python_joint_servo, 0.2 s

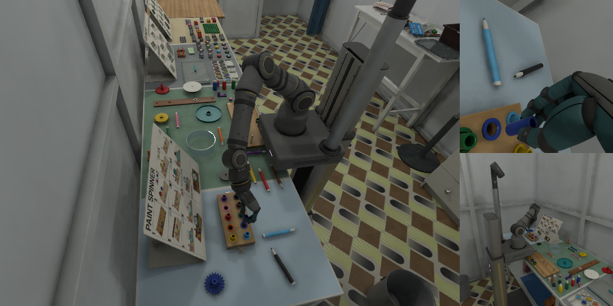R joints -6 47 45 99 11 29 -102, 351 387 96, 21 13 -97, -55 84 0, 7, tips 12 28 104, 20 48 106, 5 47 105. Torso joints 573. Base. Camera 519 758 858, -16 -65 -74, -98 19 5
arm.servo_j([-0.106, 0.823, 0.777, 1.725, 0.200, 0.499, -1.775])
arm.gripper.move(0.007)
arm.move_thumb(0.012, 0.028, 0.104)
arm.move_index(0.020, 0.048, 0.106)
arm.move_middle(0.005, 0.047, 0.105)
torso.move(0.573)
base.move(0.000, 0.000, 0.000)

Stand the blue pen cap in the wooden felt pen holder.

arm.servo_j([-0.132, 0.874, 0.745, 1.653, 0.212, 0.582, -1.760])
arm.gripper.move(0.000)
arm.move_thumb(0.014, 0.039, 0.101)
arm.move_index(0.019, 0.042, 0.104)
arm.move_middle(0.005, 0.043, 0.103)
